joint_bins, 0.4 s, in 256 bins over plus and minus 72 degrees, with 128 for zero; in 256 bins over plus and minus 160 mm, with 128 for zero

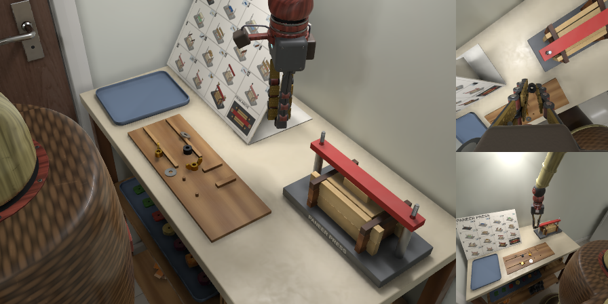R joints -15 20 42 89 0 29 34, 549 136 170, 0 0 -100, -34 -94 0, 17. Torso joints 404. Camera 140 -510 732, 32 69 -66, 91 -42 0

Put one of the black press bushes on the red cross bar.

138 128 121 123 129 140 110 23 128
